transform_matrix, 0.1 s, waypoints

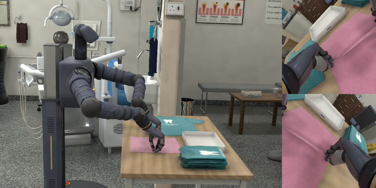R 495 -295 16, 0 0 -100, 99 11 0, 1, tips 15 35 125, 22 50 125, 4 51 126, -12 47 122, -28 49 109. L 491 -81 16, 0 0 -100, -100 8 0, 3, tips 15 -33 126, 21 -49 125, 4 -52 126, -12 -47 122, -28 -49 109. Base. Camera 378 -2135 705, 1 98 -21, 100 -1 3
right matrix: -0.108 0.994 0.003 0.495 0.994 0.108 0.001 -0.295 0.001 0.003 -1.000 0.016; gripper: 0.001; thumb: 0.015 0.035 0.125; index: 0.022 0.050 0.125; middle: 0.004 0.051 0.126; ring: -0.012 0.047 0.122; little: -0.028 0.049 0.109
left matrix: -0.083 -0.997 0.001 0.491 -0.997 0.083 -0.003 -0.081 0.003 -0.001 -1.000 0.016; gripper: 0.003; thumb: 0.015 -0.033 0.126; index: 0.021 -0.049 0.125; middle: 0.004 -0.052 0.126; ring: -0.012 -0.047 0.122; little: -0.028 -0.049 0.109
base: 0.000 0.000 0.000

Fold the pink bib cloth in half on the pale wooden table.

right matrix: -0.106 0.994 0.005 0.495 0.994 0.106 0.000 -0.296 -0.001 0.005 -1.000 0.012; gripper: 0.000; thumb: 0.020 0.073 0.107; index: 0.018 0.030 0.115; middle: 0.005 0.042 0.120; little: -0.028 0.050 0.109
left matrix: -0.082 -0.997 -0.004 0.490 -0.997 0.082 0.000 -0.081 0.000 0.004 -1.000 0.012; gripper: 0.000; thumb: 0.020 -0.076 0.105; index: 0.019 -0.030 0.115; middle: 0.005 -0.043 0.120
base: 0.000 0.000 -0.001
